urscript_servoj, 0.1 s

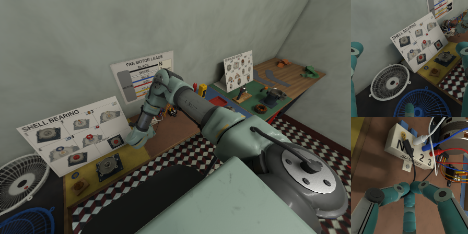R joints 91 3 -144 95 -156 88 6, 563 -149 57, 58 -42 -69, -22 -90 37, 2, tips 0 -8 147, 8 5 147, -8 4 147. L joints -31 45 79 110 -89 101 -152, 283 511 375, 80 -54 -25, -50 -84 21, 142, tips 0 82 147, 71 -41 147, -71 -41 147. Torso joints 444. Base. Head -33 48. Camera 91 -40 676, 57 -37 -74, -54 -84 0
servoj([1.5838, 0.0477, -2.5093, 1.6591, -2.7245, 1.5328, 0.1024]) # right
rq_move(251) # right
set_thumb([0.000, -0.008, 0.147]) # right
set_index([0.008, 0.005, 0.147]) # right
set_middle([-0.008, 0.004, 0.147]) # right
servoj([-0.5486, 0.7910, 1.3752, 1.9226, -1.5598, 1.7543, -2.6585]) # left
rq_move(0) # left
set_thumb([0.000, 0.082, 0.147]) # left
set_index([0.071, -0.041, 0.147]) # left
set_middle([-0.071, -0.041, 0.147]) # left
set_torso([0.444])
set_base([0.000, 0.000, 0.0000])
set_head([-0.5722, 0.8291])

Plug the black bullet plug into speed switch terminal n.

servoj([1.5837, 0.0478, -2.5089, 1.6582, -2.7239, 1.5322, 0.1017]) # right
set_thumb([0.000, -0.009, 0.147]) # right
set_index([0.011, 0.007, 0.147]) # right
set_base([0.000, 0.000, 0.0001])
set_head([-0.5703, 0.8287])
